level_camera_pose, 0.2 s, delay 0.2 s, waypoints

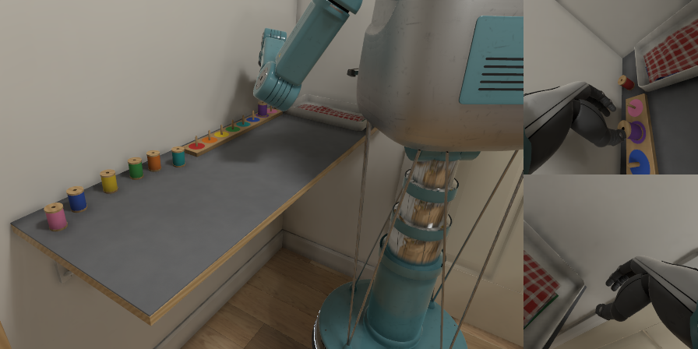R 428 362 1261, 26 94 22, 49 -33 81, 40, tips 15 19 124, 21 74 125, 4 74 125. L 22 374 1292, -17 98 3, 0 3 -100, 40, tips 15 -19 124, 21 -74 126, 4 -75 125. Base. Camera 461, 1 47 88, 100 -3 0
R607591565526594522549467581040t500500500i500500500m500500500 L505593573483598503500503400040t500500500i500500500m500500500 B500500500

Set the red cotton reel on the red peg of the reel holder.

R607591565526594522550467580040i500501500 L511588585482598505490503401041t499500500
